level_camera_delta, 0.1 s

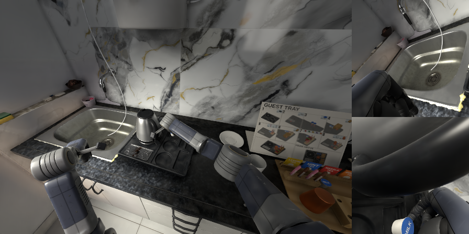R -18 560 579, 37 91 19, -45 0 89, 17, tips 15 24 124, 15 67 125, 7 45 63, -10 43 56, -22 42 51. L -382 467 333, -12 97 22, 48 25 -84, 0, tips 21 -44 80, 17 -48 125, 6 -44 74, -10 -40 66, -22 -39 60. Base. Camera 1473, 0 61 80, 100 0 0

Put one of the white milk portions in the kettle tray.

R487509509500502501485t500510498i502489497m500500500r500500500l501499500 L500500500t501500500i500500500m500500500r500500500l500500500 B500500500
